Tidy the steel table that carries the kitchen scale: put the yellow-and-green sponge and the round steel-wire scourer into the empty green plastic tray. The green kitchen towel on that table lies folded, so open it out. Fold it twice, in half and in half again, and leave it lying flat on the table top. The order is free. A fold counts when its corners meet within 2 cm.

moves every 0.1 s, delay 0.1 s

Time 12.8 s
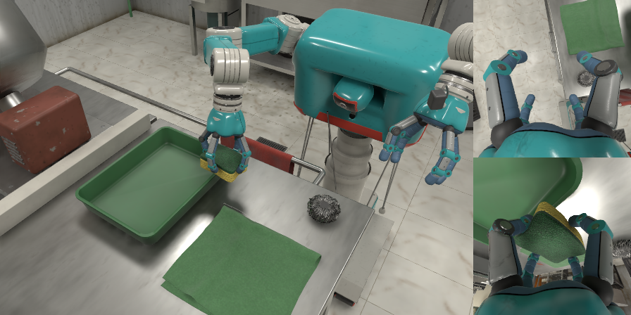C541 R490645413491596475583493445070t500457623i541500623m500541623r468500624e492615495 L574614373461582459409460507095t500554623i555500623m500445623r445500623e660598409

R451498505494500507500t500506500i497500500m500491499r505500499
R450499505494501507500t500509499i493500499m500488498r509500498
R450500504494501507500t500509499i492500499m500487498r510500498
R454505502494501506500i495500499m500489498r507500498
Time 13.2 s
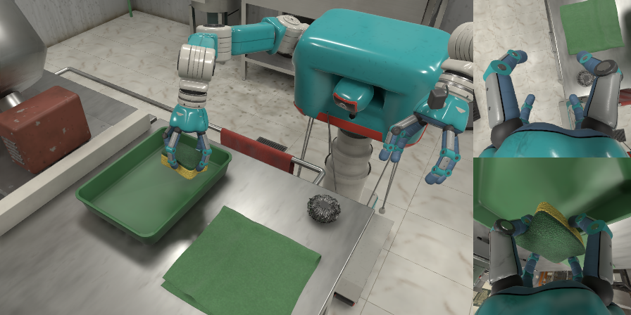C541 R468645415482593467583496445068t500458623i539500623m500540623r469500623e485617501 L574614373460582459409460507095t500554623i555500623m500445623r445500623e660598409

R460513500495500505500t500506499i498500500m500491499r504500499
R470523496497500503500t500505499i499500500m500493499r503500499
R481530493t500504499i501500500m500494499r502500499
R492531492t500503500r501500500
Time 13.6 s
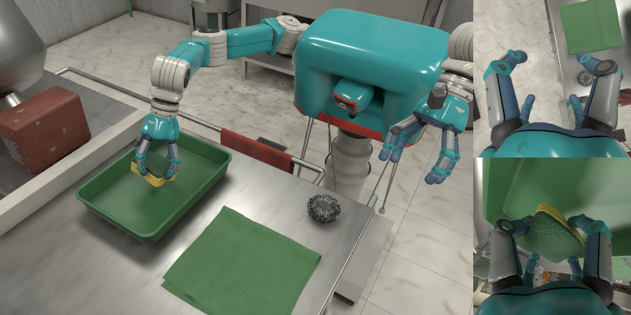C541 R452652414477589461583498445067t500459623i539500623m500539623r470500623e482621503 L574614373460582459409460507095t500554623i555500623m500445623r445500623e660598409

R498525495500500501500m500495500
R500519498t500503500i501500500r501500500
R501517500e498507501
R500518500m500494499e498506501
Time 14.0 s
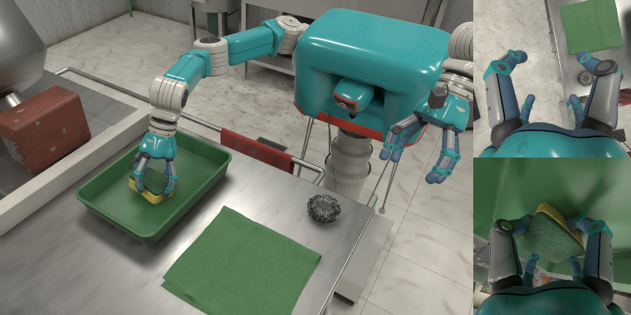C541 R451661412476589461584499445070t500458624i536500621m500541624r467500624e483627501 L574613373460582459409460507095t500554623i555500623m500445623r445500623e660598409

hold
hold
hold
hold
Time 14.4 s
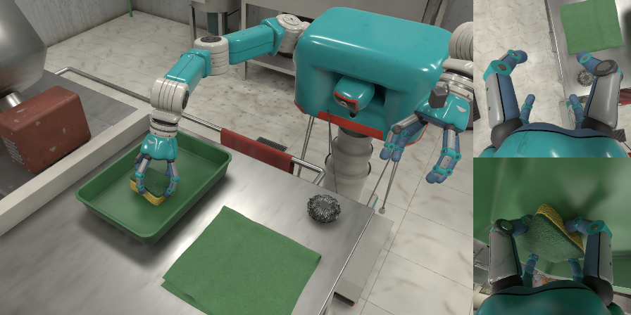C541 R451662412477589462584499445071t500457624i532500619m500542624r466500624e483626501 L574613373460582459409460507095t500554623i555500623m500445623r445500623e660597409

Rt500501500i511500505m500496500r501500500
Rt500491501i518500505m500508501r487500502
Rt500482501i531500505m500521501r472500501
Rt500478499i532500504m500523499r469500498
Rt500482498i537500502m500520497r477500497
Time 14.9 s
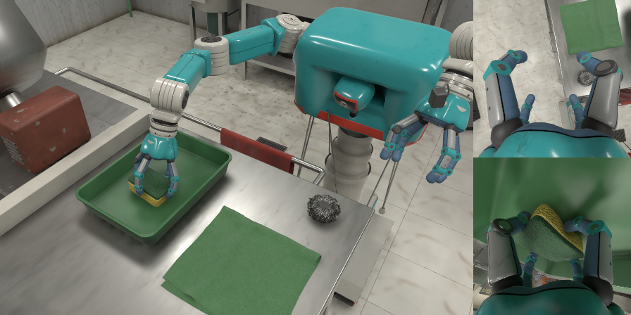C541 R451662412477589462584498445089t500448625i533500620m500550625r455500626e483626501 L574613373460582459409460507095t500554623i555500623m500445623r445500623e660597409

Rt500491499i542500500m500510498
Ri548500497m500504499
Ri552500494
Ri554500491m500499500
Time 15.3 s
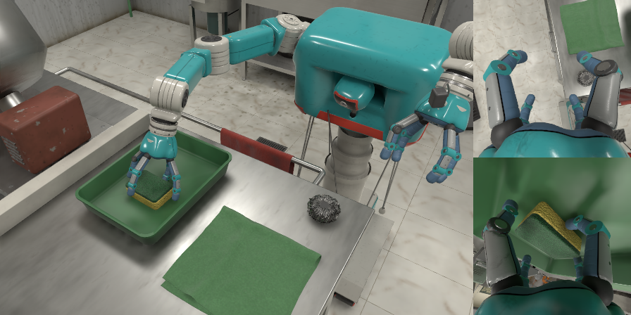C541 R451661412476589461584499445124t500431623i535500622m500568623r433500623e483626501 L574613373460582459409460507095t500554623i555500623m500445623r445500623e660597409

Ri558500487
Rt500501500i561500483
Ri563500480
Ri565500476
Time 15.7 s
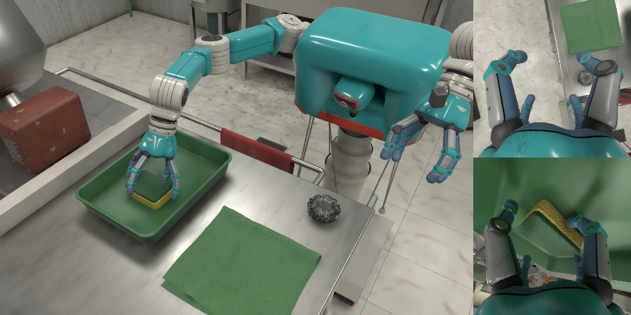C541 R451660412476589461584499445122t500432624i538500625m500567623r432500623e483625501 L574613373460582459409460507095t500554623i555500623m500445623r445500623e660597409

Ri566500474
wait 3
Ri566500473
hold
hold
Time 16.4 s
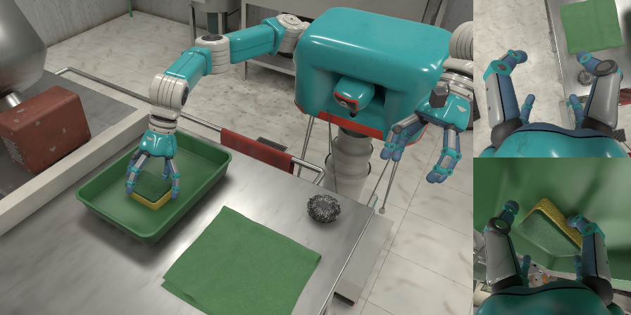C541 R451659412476589461584499445121t500433624i539500627m500567623r432500623e483625501 L574613373460582459409460507095t500554623i555500623m500445623r445500623e660597409

hold
hold
hold
hold
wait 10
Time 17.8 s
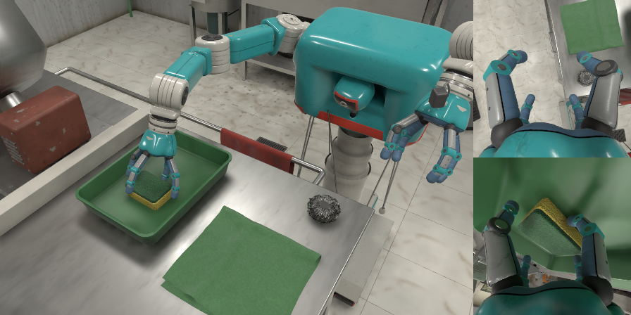C541 R451659412476589461584499445121t500433624i539500627m500567623r432500623e484625501 L574613373460582459409460507095t500554623i555500623m500445623r445500623e660597409

hold
hold
hold
hold
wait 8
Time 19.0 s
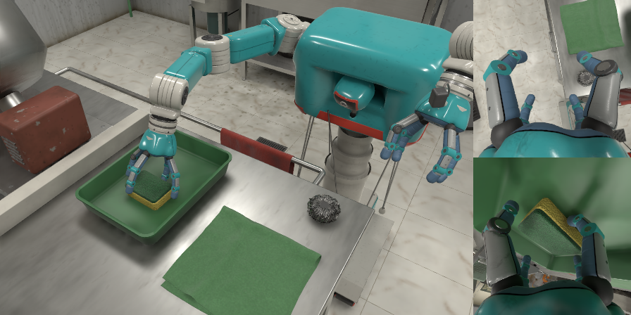C541 R451659412476589461584499445121t500433624i539500627m500567623r432500623e484625501 L574613373460582459409460507095t500554623i555500623m500445623r445500623e660597409

hold
hold
hold
hold
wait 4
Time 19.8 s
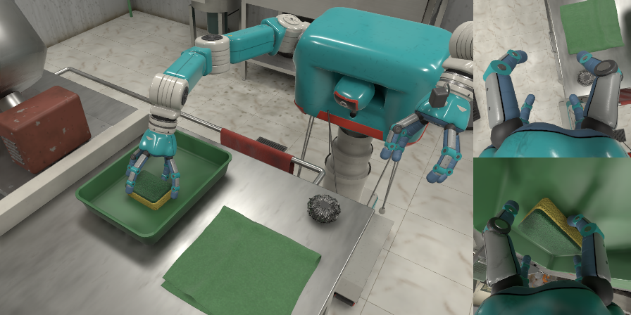C541 R451659412476589461584499445121t500433624i539500627m500567623r432500623e484625501 L574613373460582459409460507095t500554623i555500623m500445623r445500623e660597409

hold
R500523501
R500515501
R500503500
R502489504
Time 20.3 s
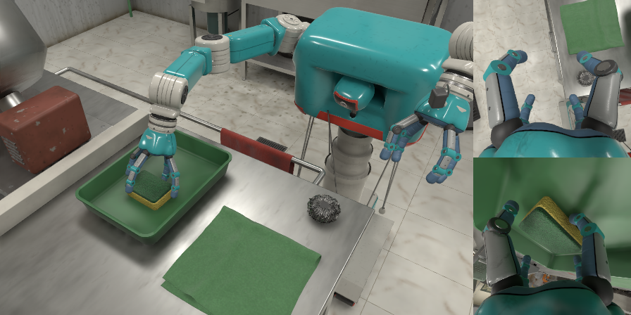C541 R451658411476589461584499445121t500433624i547500629m500567623r432500623e484625501 L574613373460582459409460507095t500554623i555500623m500445623r445500623e660597409

R505474509i548500471
R511458511498498501500i503500495
R524455513498494502500i477500513
R531470509498489504500i471500516
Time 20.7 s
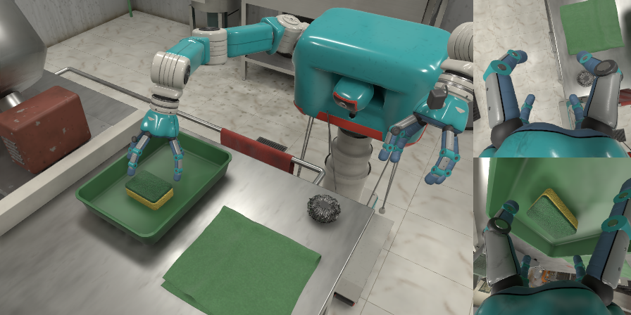C541 R455646415477589461585499447121t500432623i595500609m500567623r432500623e482619503 L574613373460582459409460507095t500554623i555500623m500445623r445500623e660597409

R534485501498485505500i478500511
R536494496498483505500i487500505e495498508
R537497494498483505500
R536497494498483506500i497500501
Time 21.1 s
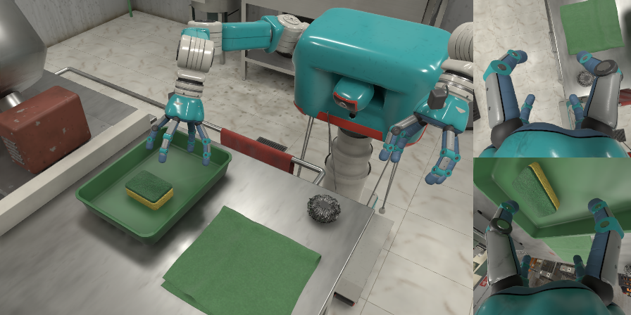C541 R469640415479586453594505467121t500433624i569500622m500567623r432500623e479616508 L574614373461582459409460507095t500554623i555500623m500445623r445500623e660597409

R536497493498483506500
R536497493498483505500
R536497494498483505500
R536497494498483505500
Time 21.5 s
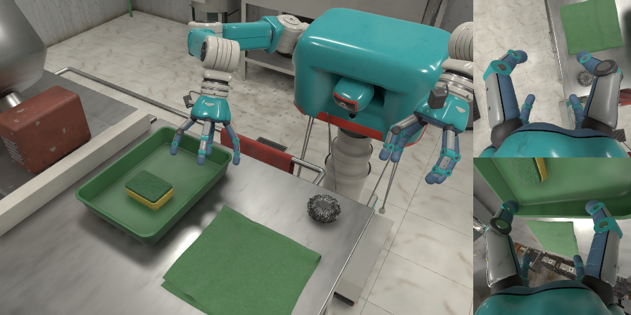C541 R484639411485583446599512491121t500433624i568500623m500567623r432500623e479617508 L574613373460582459409460507095t500554623i555500623m500445623r445500623e660597409

R536498493498483506500
R535497493498482506500
R535497494498482506500
R535497494498483505500e507498493
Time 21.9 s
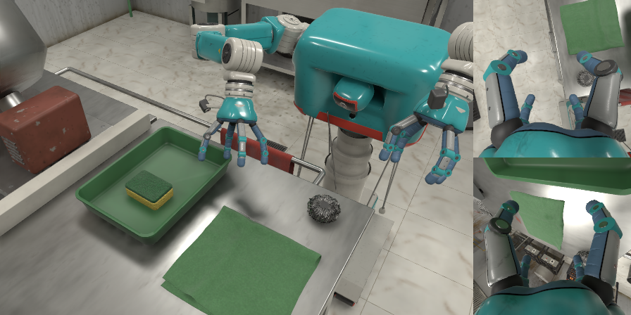C541 R500638408492581441596521516121t500433624i568500623m500567623r432500623e481617505 L574613373460582459409460507095t500554623i555500623m500445623r445500623e660597409

R536496494498483505500
R536496494498483505500
R535497493498483506500
R535497493498483506500
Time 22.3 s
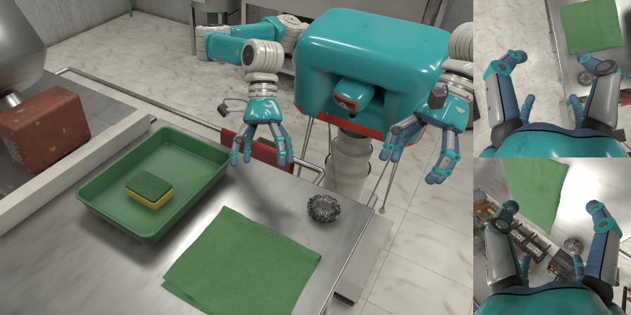C541 R515637405501579438587529539121t500433624i568500623m500567623r432500623e485617501 L574614373460582459409460507095t500554623i555500623m500445623r445500623e660597409

R535497493498483505500
R535496494497483505500
R535496494497483506500
R536497493498483506500
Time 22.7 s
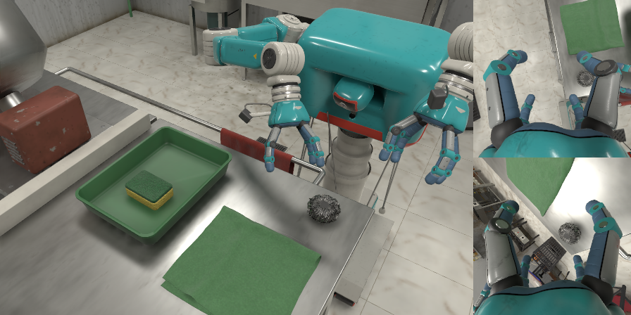C541 R530636402510577437572538558121t500433624i568500623m500567623r432500623e490617496 L574614373460582459409460507095t500554623i555500623m500445623r445500623e660597409

R536499491498483505500
R533507487498485505500
R527520480499490504500
R520527477499494502500e521512486
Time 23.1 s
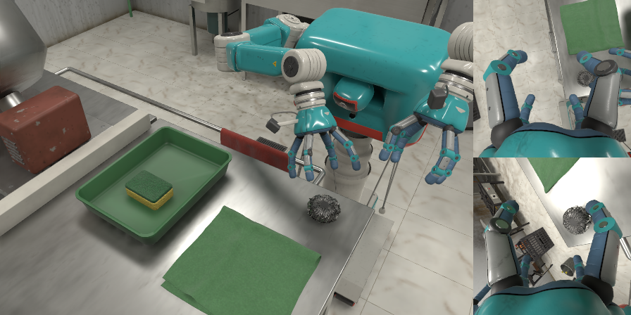C541 R545638397519577439553545572121t500433624i568500623m500567623r432500623e498618490 L574614373461582459409460507095t500554623i555500623m500445623r445500623e660597409

R512525481
R505515489
R502506496
hold
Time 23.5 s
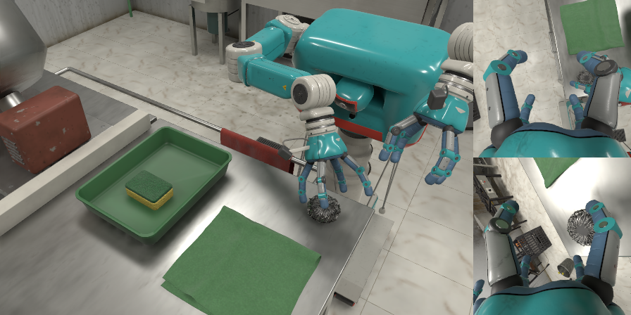C541 R550647390520577439550545574121t500433624i568500623m500567623r432500623e506622485 L574614373461582459409460507095t500554623i555500623m500445623r445500623e660598409

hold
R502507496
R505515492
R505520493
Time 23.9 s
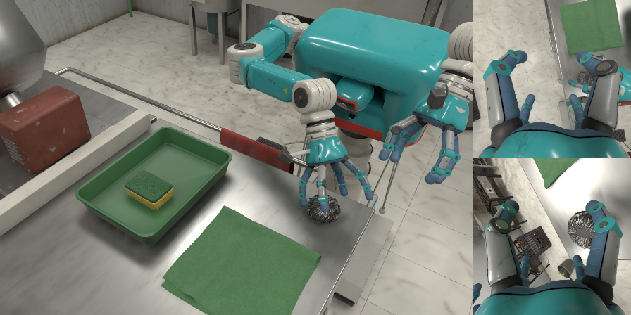C541 R550650388520576439550546573121t500433624i568500623m500567623r432500623e507623484 L574614373460582459409460507095t500554623i555500623m500445623r445500623e660598409

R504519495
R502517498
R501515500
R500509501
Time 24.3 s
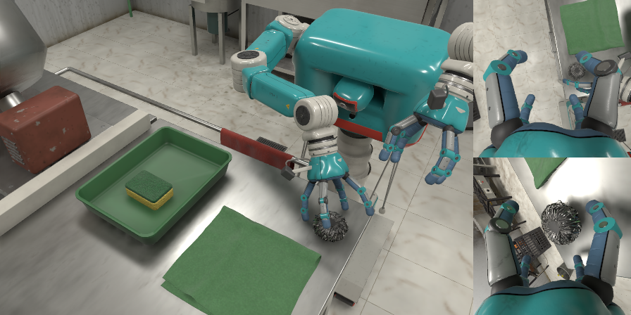C541 R551658386520576439550546573121t500433624i567500623m500567623r432500623e509628483 L574614373460582459409460507095t500554623i555500623m500445623r445500623e660598409

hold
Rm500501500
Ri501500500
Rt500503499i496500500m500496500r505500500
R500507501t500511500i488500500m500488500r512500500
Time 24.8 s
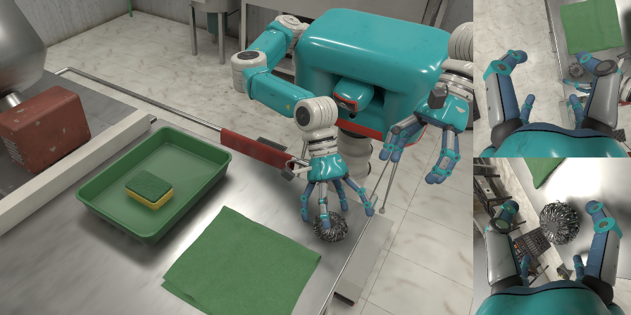C541 R551658386520576439550546573121t500433624i567500623m500567623r432500623e509628483 L574614373460582459409460507095t500554623i555500623m500445623r445500623e660598409

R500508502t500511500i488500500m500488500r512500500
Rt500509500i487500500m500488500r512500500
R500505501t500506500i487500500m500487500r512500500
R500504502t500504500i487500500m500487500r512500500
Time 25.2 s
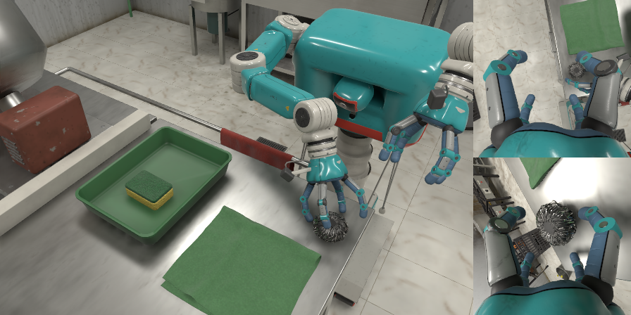C541 R551660387520577439550545574098t500444623i555500623m500555623r445500623e508629483 L574614373461582459409460507095t500554623i555500623m500445623r445500623e660598409

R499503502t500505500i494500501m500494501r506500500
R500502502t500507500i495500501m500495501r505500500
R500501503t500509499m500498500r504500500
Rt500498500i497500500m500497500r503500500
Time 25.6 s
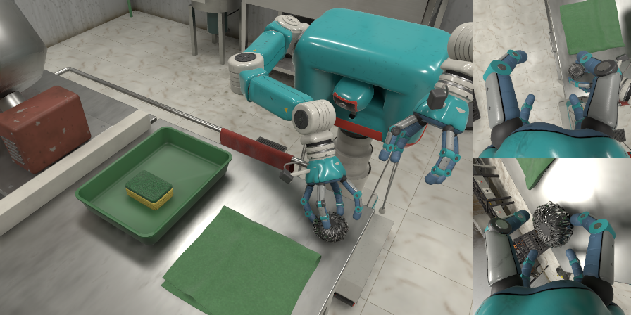C541 R551661387520577439550546573080t500450623i544500623m500544623r454500623e507630483 L574614373460582459409460507095t500554623i555500623m500445623r445500623e660598409

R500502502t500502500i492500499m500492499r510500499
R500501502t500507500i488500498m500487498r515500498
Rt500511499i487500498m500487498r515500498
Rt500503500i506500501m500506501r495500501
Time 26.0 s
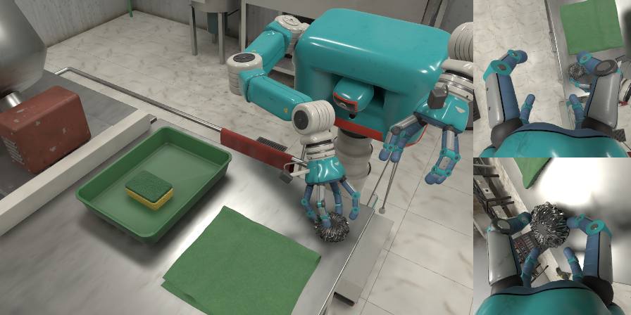C541 R551662388520577439550545574068t500455623i536500622m500536622r463500622e506630484 L574614373460582459409460507095t500554623i555500623m500445623r445500623e660598409

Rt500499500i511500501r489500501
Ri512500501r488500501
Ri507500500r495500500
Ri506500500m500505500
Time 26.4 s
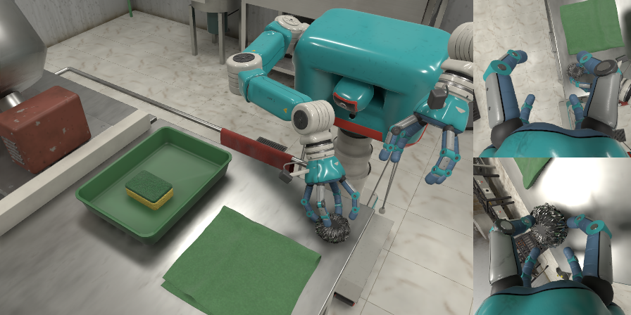C541 R551661388520576439550546573067t500458623i539500623m500538623r459500623e506630484 L574614373460582459409460507095t500554623i555500623m500445623r445500623e660598409

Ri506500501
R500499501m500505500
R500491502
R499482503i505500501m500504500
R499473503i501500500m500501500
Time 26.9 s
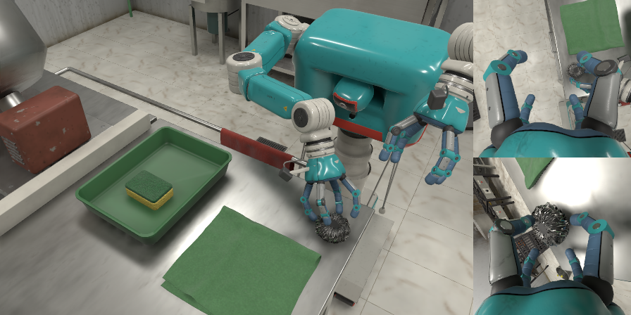C541 R550659388520577439550545573072t500458623i544500624m500543623r458500623e506630484 L574614373461582459409460507095t500554623i555500623m500445623r445500623e660598409

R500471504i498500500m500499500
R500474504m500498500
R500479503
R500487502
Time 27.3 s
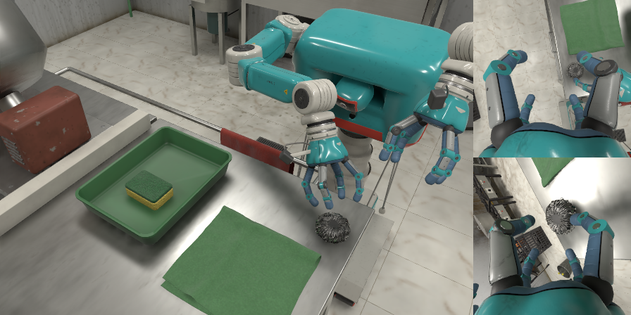C541 R550649390520577439550545574072t500458623i544500624m500543623r458500623e506624485 L574614373460582459409460507095t500554623i555500623m500445623r445500623e660598409

hold
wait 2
R500498499t500491500i508500499m500508500r492500500
R501498497t500483500i516500499m500517500r483500500
R502498496t500476500i524500500m500524500r476500500
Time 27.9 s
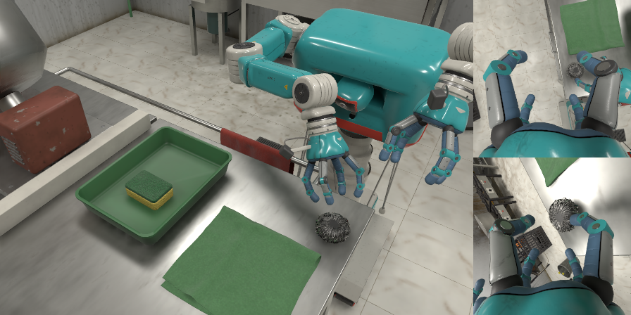C541 R550647390520576439550545573074t500456623i544500624m500543623r457500623e506623485 L574614373460582459409460507095t500554623i555500623m500445623r445500623e660598409

R502498496t500483500
R502497495t500490500
R502497494
R502497493
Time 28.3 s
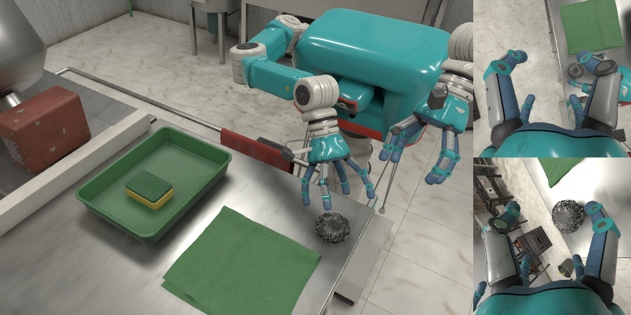C541 R550646387520577439550545574119t500434623i567500624m500566623r434500623e509622483 L574614373461582459409460507095t500554623i555500623m500445623r445500623e660598409

R503497492499500500500
R503496491
R503496490
R502496490
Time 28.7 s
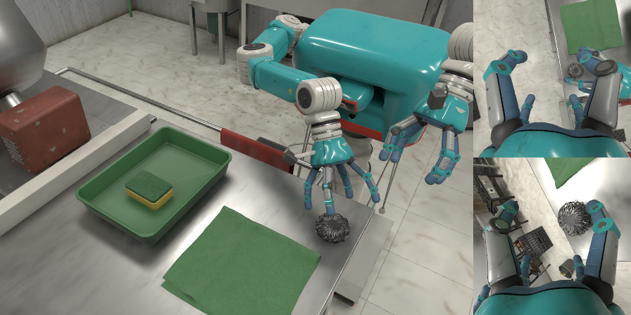C541 R551646384520576439550546573121t500432624i568500624m500567623r433500623e514622482 L574614373461582459409460507095t500554623i555500623m500445623r445500623e660598409

R503496491
R502497492499500500500
R502497493
R502497493
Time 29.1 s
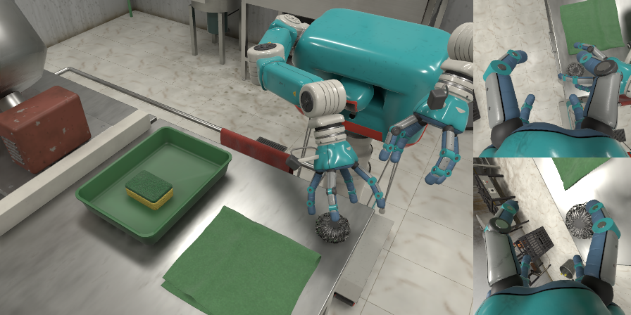C541 R552645379521576438550546573121t500432624i568500624m500567623r433500623e520621480 L574614373460582459409460507095t500554623i555500623m500445623r445500623e660598409

R502497494
hold
hold
R500498500
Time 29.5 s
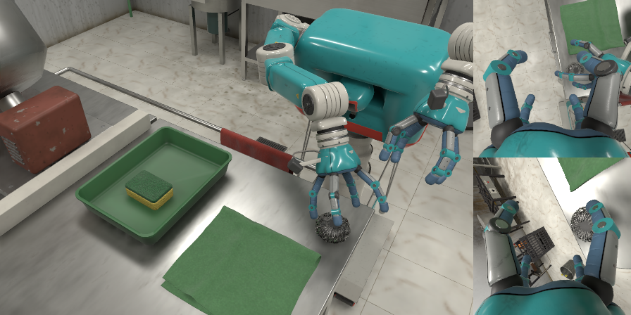C541 R553644377521576438550546573121t500432624i568500624m500567623r433500623e525621479 L574614373460582459409460507095t500554623i555500623m500445623r445500623e660598409

hold
hold
hold
R501506498497500499500
